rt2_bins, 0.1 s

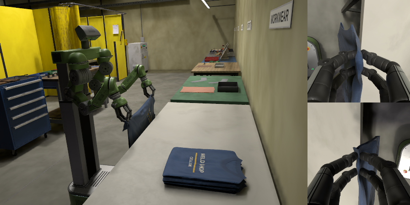R 435 -291 941, 38 0 -92, -92 0 -38, 0, tips 19 -8 147, 18 9 148, -18 8 148, -18 -8 148. L 437 294 941, 38 0 -93, 93 0 38, 1, tips 19 8 145, 18 -8 144, -18 -10 145, -18 8 144. Base. Camera 984 -1588 1448, -26 92 -28, 97 26 -5

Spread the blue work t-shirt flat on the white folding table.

0 127 128 128 128 128 128 255 128 128 128 128 128 128 128 128 128 128 128 128 127 128 128 128 128 128 255 128 128 128 128 128 128 128 128 128 128 128 128 139 128 128
